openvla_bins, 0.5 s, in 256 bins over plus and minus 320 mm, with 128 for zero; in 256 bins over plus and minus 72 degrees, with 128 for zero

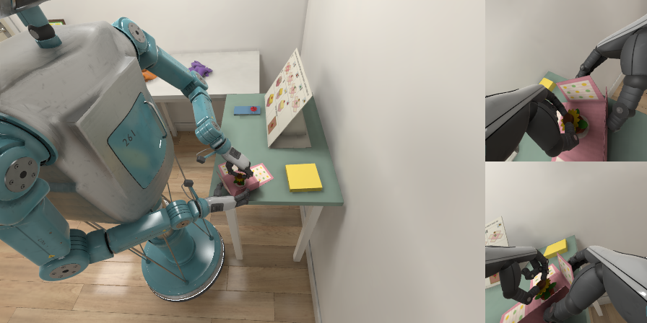R -32 99 808, 30 -38 88, 94 25 -22, 85, tips 15 -3 124, 21 97 125, 4 97 125. L -8 59 858, 6 66 75, -95 -19 25, 8, tips 18 -30 107, 18 -61 108, 6 -44 65. Base. Camera 715, -6 -66 -75

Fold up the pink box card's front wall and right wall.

130 122 133 128 128 128 226 128 128 128 128 128 128 128 128 128 128 128 128 128 128 128 0 128 128 128 128 128 128 128 128 128 128 128 128
